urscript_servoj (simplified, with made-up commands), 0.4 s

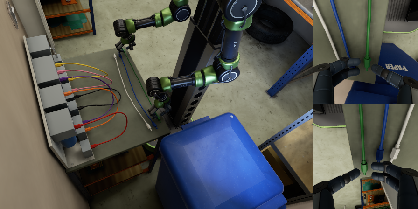R joints 13 -24 102 -19 -108 -11, 237 -317 26, 12 -21 -97, 99 5 11, 22, tips 0 -20 130, 12 19 131, -12 19 130. L joints -16 -24 102 -4 -111 16, 243 214 22, 15 20 -97, -99 9 -14, 21, tips 0 20 130, 12 -19 130, -12 -19 130. Torso joints 776. Base. Camera 640 678 1084, -33 -42 -84, -89 43 14
right: servoj([0.2196, -0.4262, 1.7802, -0.3324, -1.8820, -0.1954])
right: rq_move(211)
right: set_thumb([0.000, -0.020, 0.130])
right: set_index([0.012, 0.019, 0.131])
right: set_middle([-0.012, 0.019, 0.130])
left: servoj([-0.2840, -0.4229, 1.7725, -0.0646, -1.9370, 0.2761])
left: rq_move(212)
left: set_thumb([0.000, 0.020, 0.130])
left: set_index([0.012, -0.019, 0.130])
left: set_middle([-0.012, -0.019, 0.130])
set_torso([0.776])
set_base([0.000, 0.000, 0.0000])

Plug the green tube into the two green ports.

right: servoj([0.2447, -0.4305, 1.7150, -0.3492, -1.8263, -0.2110])
right: rq_move(210)
right: set_thumb([0.000, -0.021, 0.129])
left: servoj([-0.2888, -0.3745, 1.6731, -0.0613, -1.9353, 0.2696])
set_base([0.000, 0.000, -0.0004])
